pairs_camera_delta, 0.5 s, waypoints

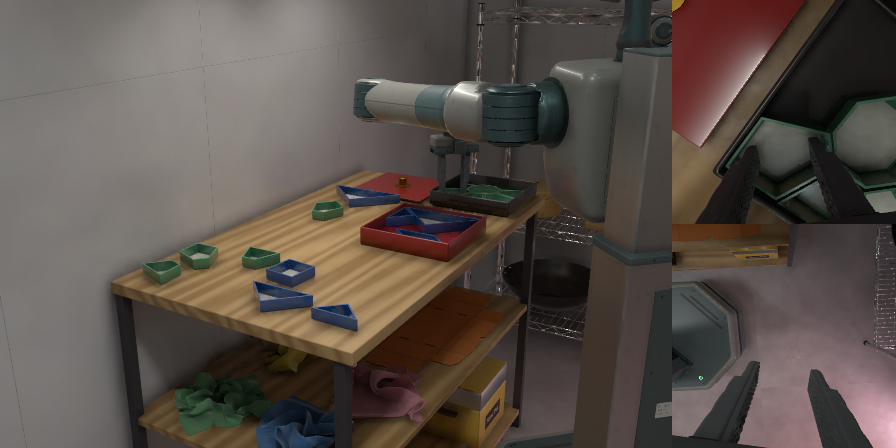R 802 -234 1910, 1 95 32, 69 -24 68, 52. L 330 -89 2101, 2 95 32, 98 -8 20, 53. Base. Camera 637, -1 -95 -33

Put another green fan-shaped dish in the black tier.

R: position x=+0 y=+0 z=+0 rotation rx=+0.1 ry=+0.0 rz=+0.0 | L: position x=+0 y=-52 z=-18 rotation rx=-0.1 ry=-0.4 rz=+0.0 | base forward=+0 left=+0 turn_left=-0.1
